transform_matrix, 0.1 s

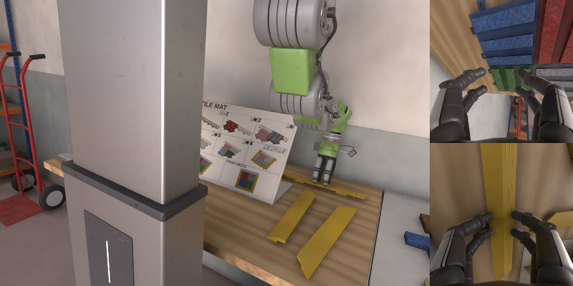R 588 -207 803, -19 -1 -98, -98 -1 19, 31, tips 18 -22 146, 18 25 147, -18 25 146, -18 -25 147. L 363 483 906, 28 28 -92, -95 22 -22, 54, tips 18 35 146, 18 -35 146, -18 -35 146, -18 35 146. Base. Camera -423 -381 1227, 80 52 -31, 56 -82 6
right matrix: 0.016 -0.981 -0.193 0.588 -1.000 -0.015 -0.007 -0.207 0.004 0.193 -0.981 0.803; gripper: 0.031; thumb: 0.018 -0.022 0.146; index: 0.018 0.025 0.147; middle: -0.018 0.025 0.146; ring: -0.018 -0.025 0.147
left matrix: -0.143 -0.950 0.279 0.363 -0.933 0.223 0.281 0.483 -0.330 -0.220 -0.918 0.906; gripper: 0.054; thumb: 0.018 0.035 0.146; index: 0.018 -0.035 0.146; middle: -0.018 -0.035 0.146; ring: -0.018 0.035 0.146
base: 0.000 0.000 0.000

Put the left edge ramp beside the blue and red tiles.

right matrix: 0.017 -0.981 -0.194 0.588 -1.000 -0.015 -0.008 -0.207 0.005 0.194 -0.981 0.807; gripper: 0.016; thumb: 0.018 -0.010 0.142; index: 0.018 0.004 0.140; middle: -0.018 0.005 0.140; ring: -0.018 -0.004 0.140
left matrix: -0.143 -0.949 0.280 0.362 -0.933 0.223 0.281 0.483 -0.330 -0.221 -0.918 0.906
